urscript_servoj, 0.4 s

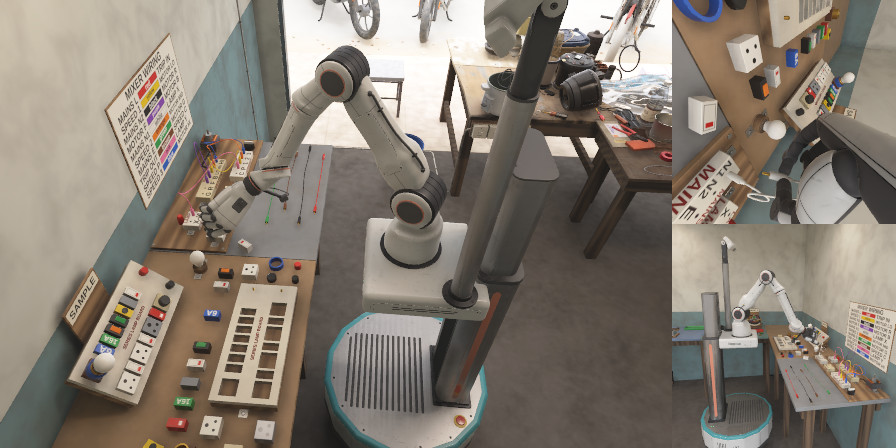R joints 23 31 121 -55 -50 -36, 689 -112 127, 81 -27 -52, 19 96 -20, 0, tips 24 54 154, 29 79 157, 9 64 89, -14 61 80, -31 60 72. Torso joints 584. Base. Camera 186 869 1132, 7 -70 -71, -100 -9 0
servoj([0.3984, 0.5481, 2.1163, -0.9616, -0.8735, -0.6318])
rq_move(255)
set_thumb([0.024, 0.054, 0.154])
set_index([0.029, 0.079, 0.157])
set_middle([0.009, 0.064, 0.089])
set_ring([-0.014, 0.061, 0.080])
set_little([-0.031, 0.060, 0.072])
set_torso([0.584])
set_base([0.000, 0.000, 0.0000])

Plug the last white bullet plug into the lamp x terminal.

servoj([0.2353, 0.5751, 2.0785, -0.3428, -0.6478, -0.9485])
set_thumb([0.027, 0.067, 0.148])
set_index([0.029, 0.065, 0.149])
set_middle([0.009, 0.063, 0.089])
set_ring([-0.015, 0.061, 0.080])
set_base([0.000, 0.000, 0.0004])
